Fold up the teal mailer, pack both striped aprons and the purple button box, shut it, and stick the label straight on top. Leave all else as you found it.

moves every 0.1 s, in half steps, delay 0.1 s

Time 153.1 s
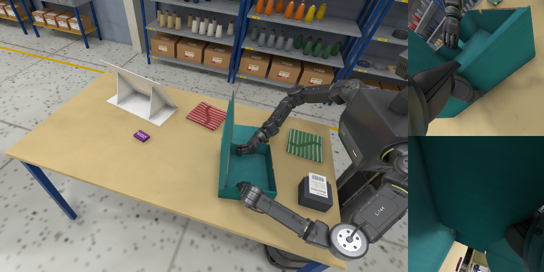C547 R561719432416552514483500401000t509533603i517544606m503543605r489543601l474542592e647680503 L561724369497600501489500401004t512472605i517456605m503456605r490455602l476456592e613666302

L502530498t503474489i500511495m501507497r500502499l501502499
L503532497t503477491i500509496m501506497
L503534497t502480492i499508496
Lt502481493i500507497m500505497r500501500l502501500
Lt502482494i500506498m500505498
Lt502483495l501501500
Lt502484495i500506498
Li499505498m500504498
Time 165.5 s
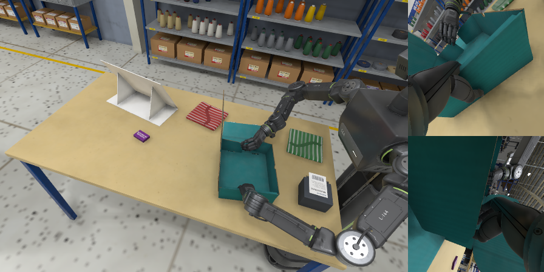C547 R566705429418556511483494402030t511517604i518560605m503559605r489559602l475560592e647675507 L562723368498599511492511401004t513470604i516454604m503453603r489453602l475452592e617667298

R494486464463500473500t501484500i500515500m500517500r500513501l501516499
R490492463459500471500t500491500m500512500r500511500
R488494462459500471500t500497500l502505498
R488494462457500470500l501502499
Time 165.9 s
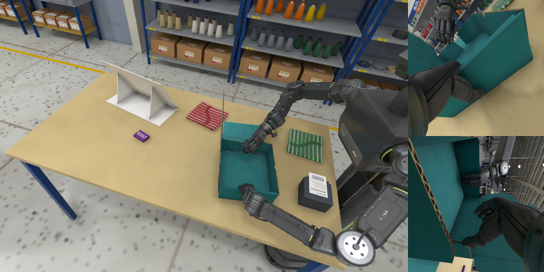C547 R565703422428570497480475405060t512503605i518575605m503575605r489575602l477576592e644674506 L562723368498599511492511401004t513470604i516454604m503453603r489453602l475452592e617667298

R488494462457500472500
R488494462457500472500
R488496462459500471500
R490496463459500471500
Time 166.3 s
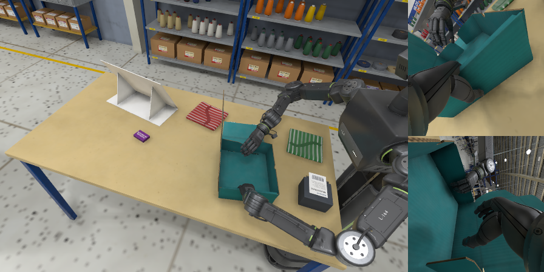C547 R564703417438577482475460412060t512503605i518575605m503576605r489576602l477575592e641674504 L562723368498599511492511401004t513470604i516454604m503453603r489453602l475452592e617667298

R490498463459502471500
R490498463459502471500
R488498462457500470500
R488498462457500472500
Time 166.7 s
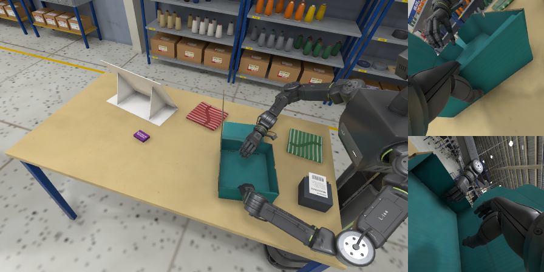C547 R563702410453580463466445424060t512503605i518575605m503576605r489576602l477575592e637674502 L562723368498599511492511401004t513470604i516454604m503453603r489453602l475452592e617667298

R488498462457500472500
R489498465461500473500
R491498475472500479500
hold
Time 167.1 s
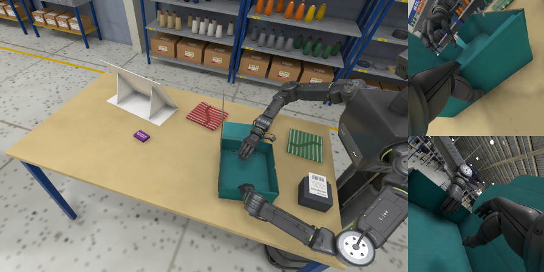C547 R563702404462577449459436435060t512503605i518575605m503576605r489576602l477575592e632671500 L562723368498599511492511401004t513470604i516454604m503453603r489453602l475452592e617667298

hold
hold
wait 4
R494504499
hold
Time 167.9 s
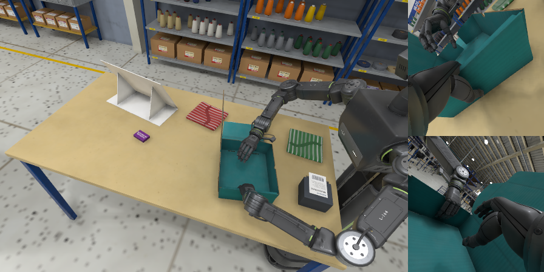C547 R562701404464576447458436436060t512503605i518575605m503576605r489576602l477575592e631670500 L562723368498599511492511401004t513470604i516454604m503453603r489453602l475452592e617667298

R495504497
hold
hold
hold
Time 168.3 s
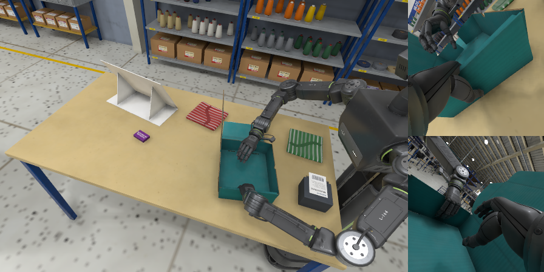C547 R562702404464576447458436436060t512503605i518575605m503576605r489576602l477575592e631670499 L562723368498599512492511401004t513470604i516454604m503453603r489453602l475452592e617667298

Lt503472486i500511495m501502499
Lt503476490i501509497m501501500r500502499
Lt502479492i501507498m500500501
Lt502482493i500506498
L504530499t502483494i499505498m500499500r500501500
L502532498t501484494m500499500
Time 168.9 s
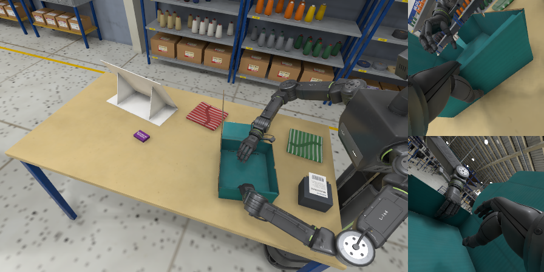C547 R562702404464576447458436436060t512503605i518575605m503576605r489576602l477575592e631670499 L562723368498599512492511401005t513471604i517454604m503452604r489452602l475452592e617667298

L502534498t501485495i500504498
Lt501486495
L502536498
L502538498t501487496i500503499
hold
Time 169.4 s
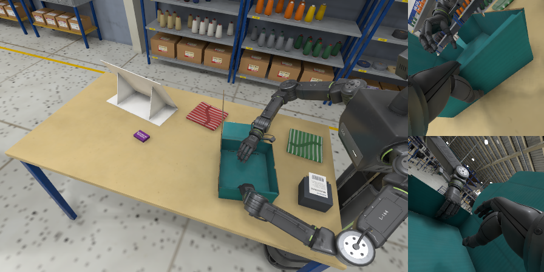C547 R562702404464576447458436436060t512503605i518575605m503576605r489576602l477575592e631670499 L562723368498599512492511401006t513471604i517454604m504451604r489452602l475452592e617667298

Lm500499500
hold
hold
hold
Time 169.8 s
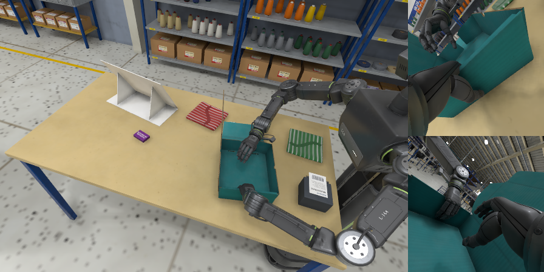C547 R562702404464576447458436436060t512503605i518575605m503576605r489576602l477575592e631670499 L562723368497599512492511401007t513472604i517454604m503451604r489452602l475452592e617668298

hold
R504484519512500490500t500497500i500504501m500503500r500504500l499506498e502478517 L506532499487502495500t501484494i500505498m500501500e487496512
R512468539527498481500t500491500i500509501m500509500r500509500l499510496e503452531 L508526502472506496500t503475489i500510496m500503499r501503499
R518452559536498475500t501487499i500512499m500513500r500514500l500509496e503428542 L510522502460510497500t504469485i499513494m500505498r501504499l502502499
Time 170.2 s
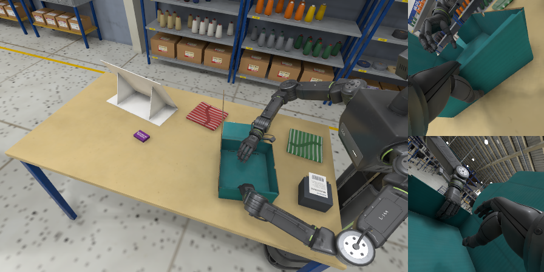C547 R563701405465578449457438435064t512501605i518578606m503577605r489578602l477578591e631668501 L562723368497600509491509401006t513471604i517454604m504451604r489452602l475452592e615666298

R523450571541496472500l500507497 L510518500455510498500t504470485
R530460587536496475500l500505497 L510514500462508498500i500514494
R537474602533494479500 L508510500471506500500l501501500
R541492620526492483500t500499500i500503499m500501500 L509510498l501500500
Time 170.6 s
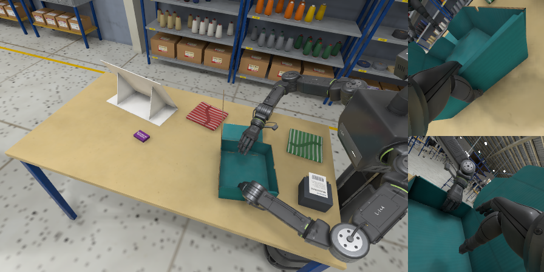C547 R567694419478592467450460423081t513490603i518586605m503589605r489590602l477586587e634656509 L563724368497599487486487402004t513469604i518453605m503452603r490453602l477453591e611662302

R544502633521490486500 L509510498490502500500i498515493
R545510639519490488500l499502499 L509510498
R546514645517488489500
R543516647517488489500
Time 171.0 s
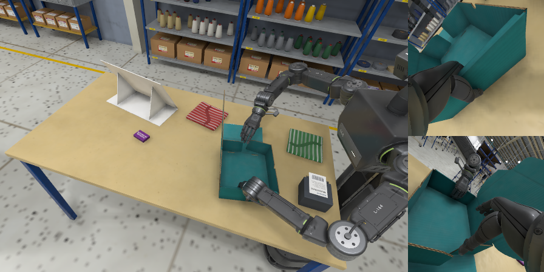C547 R572695437485596476451472417081t513489603i518588605m503590605r489590602l477587586e646650517 L563724368497599485485485402004t512468603i515452605m503451603r490452602l477453591e611662302

R543516647517488489500 L504510499494500499500
R543518647517490489500
R544520645517490489500
R542528644517494489500
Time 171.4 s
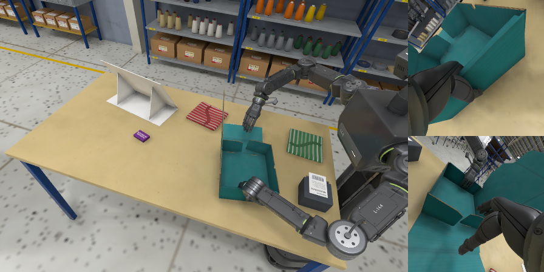C547 R579698460491598484455481413081t513490603i518588605m503590605r489590602l476588586e657646522 L563724368497599485485485402004t512468603i515452605m503451603r490452602l477453591e611662302

R541540640514500491500
R536556635512506492500
R535572631510514494500
R531582628507518495500
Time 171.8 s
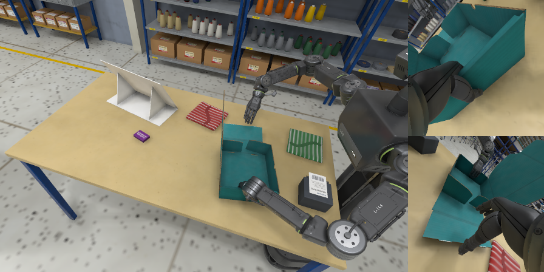C547 R584704482495599490455489412081t513490603i518588605m503590605r489590602l476588586e665644524 L563724368497599485485485402004t512468603i515452605m503451603r490452602l477453591e611662302

R529584619507520497500
R521562589
hold
hold
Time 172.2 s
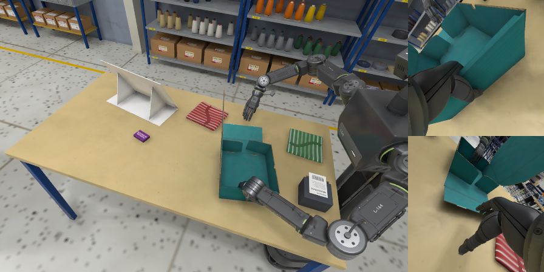C547 R589716499496600493446492416081t513490603i518588605m503590605r489590602l476588586e668644524 L563724368497599485485485402004t512468603i515452605m503451603r490452602l477453591e611662302

hold
R502502500
Lt504473486i502517492m501505498r500505498
hold
Rt500497499i500505498m500502499
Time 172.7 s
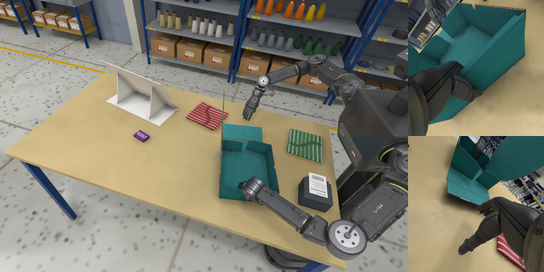C547 R589717500496600494446493416081t513490603i518588605m503590605r489590602l476588586e668644524 L563724368497599485485485402004t512468603i515452604m504452603r489453602l477453591e611662302

Rt500491496i500512494m500507496r500504498l500502499
Rt499485491i500516491m500514491r500509494l500506496
Rt499484488i500517487m500515489r500517488l498513490
Rt498488490i500513489r500513490l498514487
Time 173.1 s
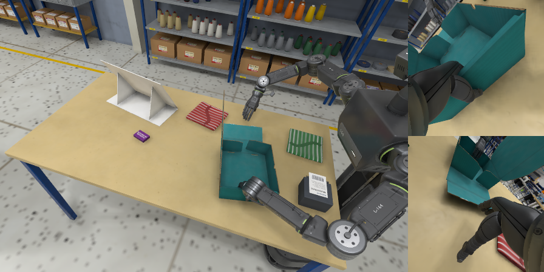C547 R589717500496600494446493416081t512473593i518605595m503604596r489603594l475596579e668644524 L563724368497599485485485402004t512468603i515452604m504452603r489453602l477453591e611662302

Rm500508494l499509491
Rt500497497m500505496r500506495
Rl499503496
R500504500t501499499
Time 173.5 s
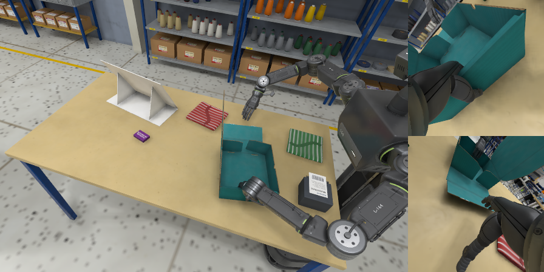C547 R589717500496600494446493416081t512469589i518610590m503610591r489610588l475602574e668644524 L563724368497599485485485402004t512468603i515452604m504452603r489453602l477453591e611662302

R492526500502500498500
R485550503505498495500t501500500l499503497e463524492
R483566502510496494500
R485566501511496494500
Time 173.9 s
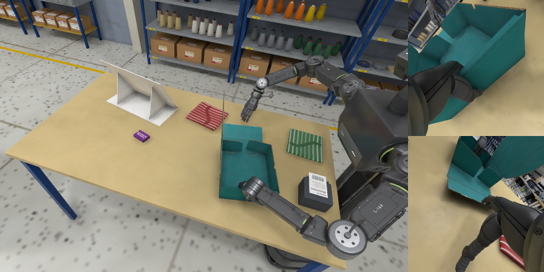C547 R587723501498600496447495416081t513469589i518610590m503611591r489611587l474605571e664647523 L563724368497599485485485402004t512468603i515452604m504452603r489453602l477453591e611662302

R492548498509498496500
hold
hold
hold
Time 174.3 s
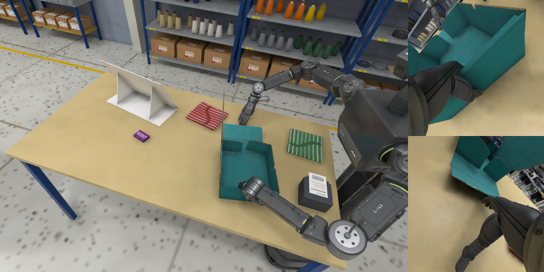C547 R586729501500600499447500415081t513469589i518610590m503611591r489611587l474605570e661650522 L563724368497599485485485402004t512468603i515452604m504452603r489453602l477453591e611662302

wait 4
R504498499
R504496499
hold
hold
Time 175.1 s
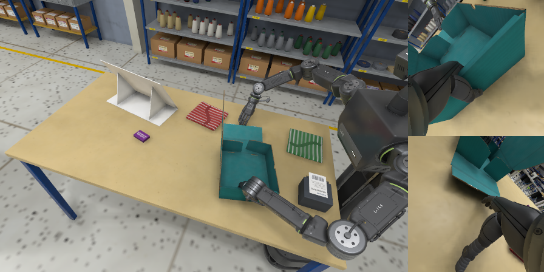C547 R586728501500600500447500415081t513469589i518610590m503611591r489611587l474605570e661649522 L563724368497599485485485402004t512468603i515452604m504452603r489453602l477453591e611662302

hold
R496498471t500502502i500497502m500497502r500497503l501498502
R492498443t500508507i500492507m500492507r500492507l502494507
R488496417t500511509i500489509m500489509r500488509l502492509
R487494409498500502500t500510507i500488508m500489508r500487509l502492508
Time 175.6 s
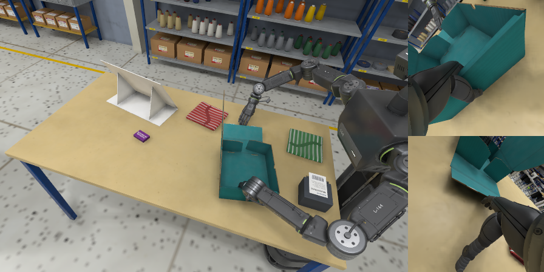C547 R586728496500600500447500415081t513473593i518605594m503605595r489606592l475602574e660650522 L563724368497599485485485402004t512468603i515452604m504452603r489453602l477453591e611662302

R490486416490500506500t500506504i500486508m501488508r500487508l501489509
R491474428483500511500t500504502i500487507m501488506r500488505l500489508
R492462443476498515500t500504502i500489505m500488504r500488503l500490506
R492454451471498518500t500505503i500489502m500488501r500489501l500491505
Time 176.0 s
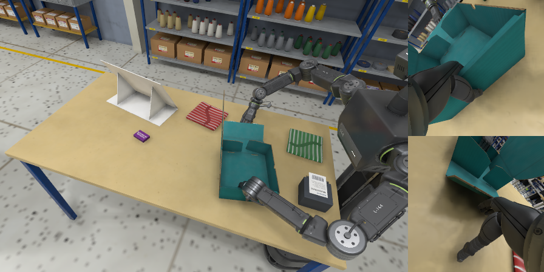C547 R584726484497600495447494415081t513482599i518589604m503590605r489590601l476589585e660650522 L563724368497599485485485402004t512468603i515452604m504452603r489453602l477453591e611662302

R492448455467496519500t500507504i500494501m500489500r500494500
R491444457467496521500t500507503i500496500m500496500r500495500
R490442453467494519500t500511503i500496500m500497500r500495500l500498501
R489442448469492520500t500512502l500497502
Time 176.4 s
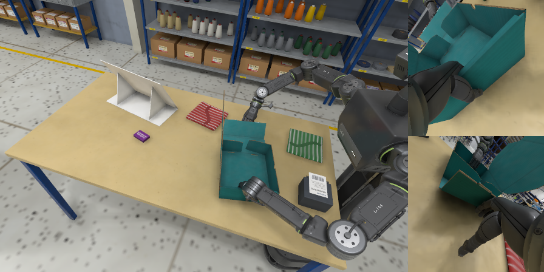C547 R582717475486596476451473417074t513492604i518579606m503577606r489579602l477581589e662650522 L563724368497599485485485402004t512468603i515452604m504452603r489453602l477453591e611662302

R486444442469488518500t500507501r500498500
R486448435470486516500t500503500l500498501e483512494
R483454427470484516500t500502500e475520490
R483462420470482514500t500501500i500503500e471538483
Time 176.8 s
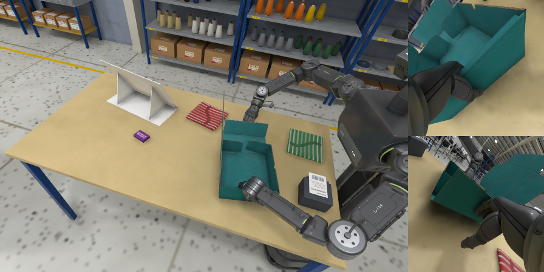C547 R580709466480590460459456420063t513500605i517574606m503576605r489577602l477578591e661652522 L563724368497599485485485402004t512468603i515452604m504452603r489453602l477453591e611662302

R480470414470480514500t500504501i500500499m500499500e468558477
R481480410471480512500t500512501i500496500m500496500e466574468
R481490410471480512500t500519500i500493500m500495500e466586460
R481500410471480510500t500515499e466592451
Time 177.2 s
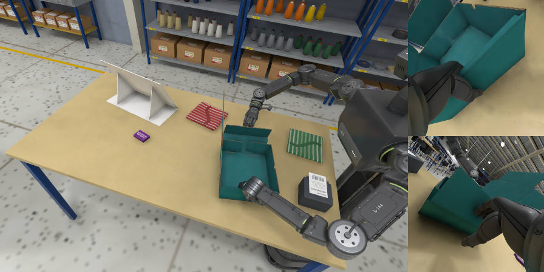C547 R576704452479581444471441425047t513511606i517569606m503573605r489577602l477579590e656661518 L563724368497599485485485402004t512468603i515452604m504452603r489453602l477453591e611662302

R482508414474480508500t500491499i501509500m500504500e465596443
R483516418478482507500i501512499e467594437
R486520431487486505500i501512499e472576443
R490520444495488503500e473552455
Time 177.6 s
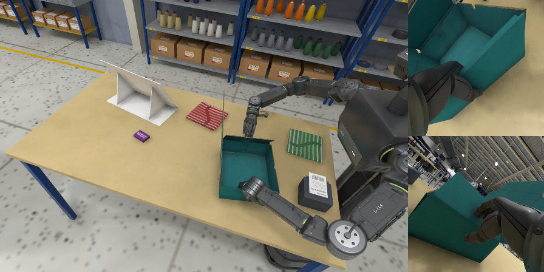C547 R574705441482572433481431430058t513505605i518576605m503576605r489577602l477579590e651675509 L563724368497599485485485402004t512468603i515452604m504452603r489453602l477453591e611662302

R493520456504490499500t500498499
R496522464511492498500i500497500
hold
R499512487i499496500
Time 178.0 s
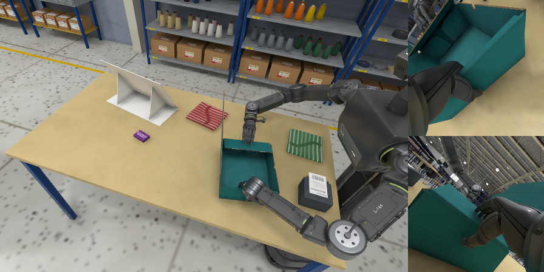C547 R573708434486573433485432429064t513502604i518578605m503578605r489577602l477579590e648678505 L563724368497599485485485402004t512468603i515452604m504452603r489453602l477453591e611662302

R499506494m501499500
hold
R500504498502500498500m501498500
Ri500499501m501498501
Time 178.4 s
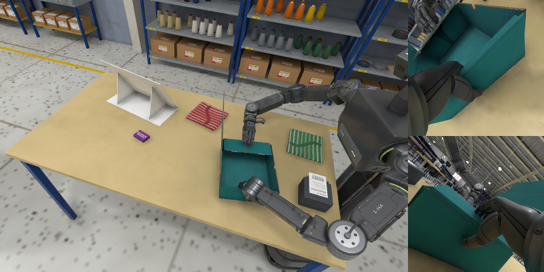C547 R573708433486573434485432428063t513502604i518577605m503578605r489577602l477579590e647678505 L563724368497599485485485402004t512468603i515452604m504452603r489453602l477453591e611662302

R500506498505500497500t500504501i500498501m500499501r500497500l500497501 Lt503474487m499505498r502506498
R495510497517498496500t500506500r500495500l500495501
R489516494532496493500i500501500r500495500l500496501
R486520491545494492500t500499500i500501500l500497500
